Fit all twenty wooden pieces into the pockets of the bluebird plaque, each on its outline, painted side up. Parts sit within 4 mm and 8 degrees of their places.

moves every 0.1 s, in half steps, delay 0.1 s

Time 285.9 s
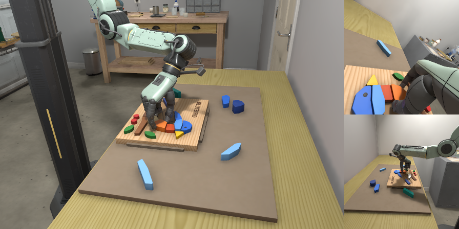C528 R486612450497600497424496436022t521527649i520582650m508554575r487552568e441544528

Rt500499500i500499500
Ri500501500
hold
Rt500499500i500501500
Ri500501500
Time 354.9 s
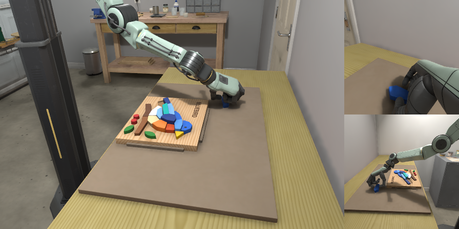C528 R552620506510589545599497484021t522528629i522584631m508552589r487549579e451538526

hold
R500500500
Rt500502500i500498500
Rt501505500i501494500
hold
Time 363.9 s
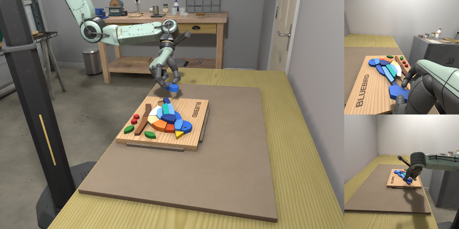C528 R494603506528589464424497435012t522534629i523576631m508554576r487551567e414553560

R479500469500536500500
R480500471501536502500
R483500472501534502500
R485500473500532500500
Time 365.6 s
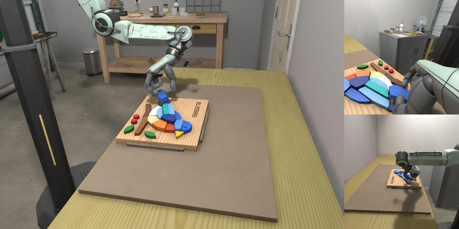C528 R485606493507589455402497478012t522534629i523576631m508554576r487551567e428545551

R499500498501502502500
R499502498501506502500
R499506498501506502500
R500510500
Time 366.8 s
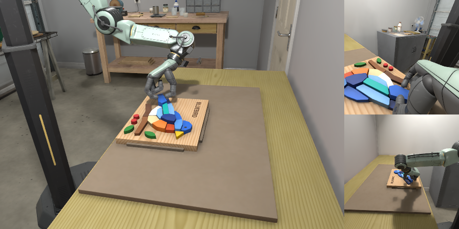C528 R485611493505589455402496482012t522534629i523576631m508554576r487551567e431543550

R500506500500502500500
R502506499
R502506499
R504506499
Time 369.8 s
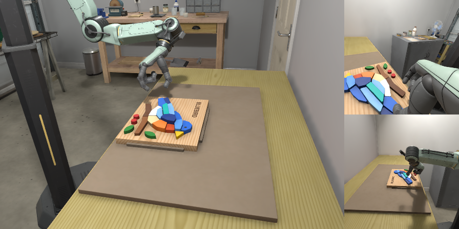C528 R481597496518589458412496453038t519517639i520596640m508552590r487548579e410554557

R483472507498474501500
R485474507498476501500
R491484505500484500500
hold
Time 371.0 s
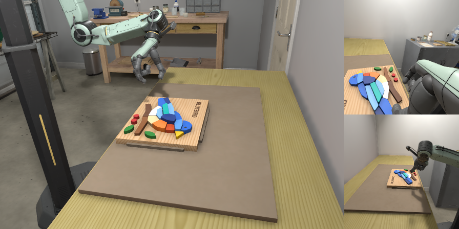C528 R478591498526589463423495436039t520516639i520596640m508552590r487548579e401557559

hold
hold
hold
hold
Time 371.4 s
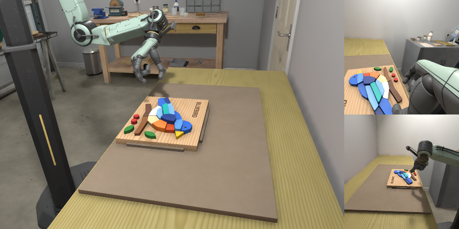C528 R478591498526589462423495436039t520516639i520596640m508552590r487548579e401557559

hold
hold
hold
hold
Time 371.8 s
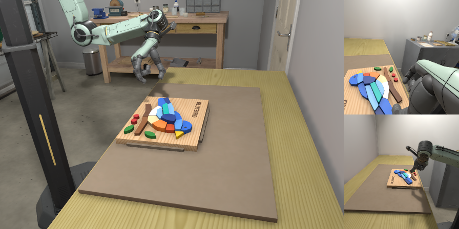C528 R478591498526589462423495436039t520516639i520596640m508552590r487548579e401557559

done
